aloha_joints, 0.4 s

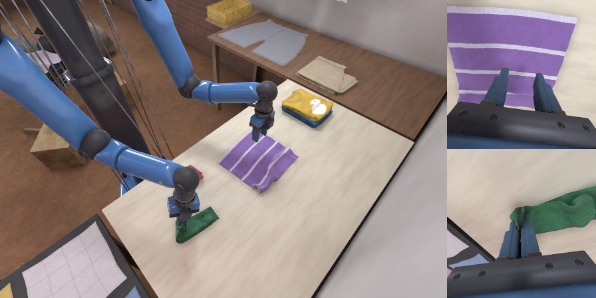R joints -23 21 73 -13 -101 47, 515 -79 807, -3 -25 -97, 43 87 -24, 8. L joints 22 12 96 0 -108 -23, 475 378 856, 0 0 -100, 1 100 0, 42. Torso joints 701. Base. Camera 833 -165 1566, -46 42 -78, 70 72 -2
[0.391, 0.214, 1.667, 0.003, -1.884, -0.402, 0.45, -0.409, 0.359, 1.281, -0.220, -1.764, 0.827, 0.09, 0.701, 0.000, 0.000, 0.000]

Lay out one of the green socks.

[0.391, 0.214, 1.667, 0.004, -1.884, -0.403, 0.45, -0.491, 0.527, 0.956, -0.338, -1.762, 0.784, 0.06, 0.701, 0.000, 0.000, 0.000]
